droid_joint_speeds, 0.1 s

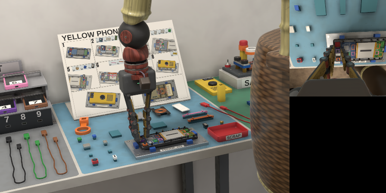R joints -30 38 39 90 -1 12 43, 467 255 854, 1 0 -100, -20 -98 0, 19. Torso joints 412. Base. Camera -623 825 1386, 83 -45 -33, -50 -87 -7

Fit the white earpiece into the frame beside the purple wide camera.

[-0.06, -0.06, -0.03, 0.02, -0.01, 0.07, 0.48, 0.78, 0.000, 0.000, 0.000, 0.00]
